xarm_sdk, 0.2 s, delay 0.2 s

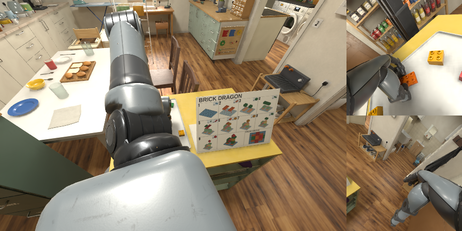R 616 -35 1314, 0 0 -100, 100 0 0, 96, tips 17 -13 122, 29 106 123, 6 107 125, -18 107 121. L 143 434 868, -1 0 -100, 21 98 0, 14, tips 18 -25 107, 26 -66 110, 6 -44 70, -13 -40 62. Base. Head 71 49. Camera 75 74 1510, 21 62 -75, 95 -32 0
right.set_servo_cartesian([615.8, -34.9, 1313.5, 179.9, 0.0, 90.0])
right.set_gripper_position(850)
right.move_thumb(16.9, -12.7, 121.9)
right.move_index(29.1, 106.0, 123.5)
right.move_middle(5.6, 107.0, 124.6)
right.move_ring(-18.0, 106.8, 121.1)
left.set_servo_cartesian([142.7, 433.7, 868.4, 180.0, -0.4, 167.7])
left.set_gripper_position(124)
left.move_thumb(17.6, -24.6, 106.9)
left.move_index(25.7, -66.2, 109.6)
left.move_middle(5.6, -44.1, 69.7)
left.move_ring(-13.2, -40.2, 61.5)
base.move(0.0, 0.0, 0.0)
head.move(71.1, 48.9)

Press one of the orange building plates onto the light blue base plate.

right.set_servo_cartesian([616.0, -34.3, 1313.5, 179.9, 0.1, 90.0])
left.set_servo_cartesian([143.3, 435.3, 867.7, 180.0, -0.4, 168.0])
left.set_gripper_position(105)
left.move_thumb(17.6, -28.2, 107.6)
left.move_index(25.6, -61.4, 108.7)
left.move_middle(5.6, -44.1, 75.1)
left.move_ring(-13.2, -40.2, 66.9)
